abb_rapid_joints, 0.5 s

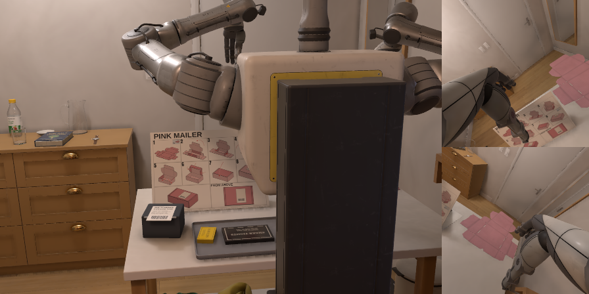R joints 47 83 -21 130 74 -87 55, 569 -363 448, 0 0 -100, 100 0 0, 104, tips 9 -10 133, 25 112 135, 7 113 135, -11 113 131. L joints 91 46 -55 102 67 -98 71, 692 82 525, 0 0 -100, -100 0 0, 104, tips 9 10 133, 25 -112 135, 6 -113 135, -11 -113 131. Torso joints 806. Base. Camera -891 269 633, 97 -8 -25, -8 -100 -2
T_ROB_R: MoveAbsJ [47.0,83.4,-21.4,129.6,74.2,-86.6,55.3], vmax, fine, tool0;
T_ROB_R: g_MoveTo 103.7;
T_ROB_R: Set_thumb [8.8,-9.9,133.1];
T_ROB_R: Set_index [24.9,112.2,134.9];
T_ROB_R: Set_middle [6.5,112.7,135.3];
T_ROB_R: Set_ring [-11.4,113.1,131.3];
T_ROB_L: MoveAbsJ [91.2,45.7,-54.7,102.4,67.2,-97.7,70.7], vmax, fine, tool0;
T_ROB_L: g_MoveTo 103.7;
T_ROB_L: Set_thumb [8.8,9.9,133.1];
T_ROB_L: Set_index [24.9,-112.4,134.8];
T_ROB_L: Set_middle [6.5,-112.6,135.3];
T_ROB_L: Set_ring [-11.3,-113.2,131.3];
Set_torso [806.0];
Set_base [0.0,0.0,0.0];

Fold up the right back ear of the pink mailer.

T_ROB_R: MoveAbsJ [47.7,83.0,-21.7,129.8,74.1,-87.2,55.7], vmax, fine, tool0;
T_ROB_L: MoveAbsJ [91.0,46.1,-54.6,102.6,67.3,-97.6,70.5], vmax, fine, tool0;
Set_base [0.0,-125.2,0.0];
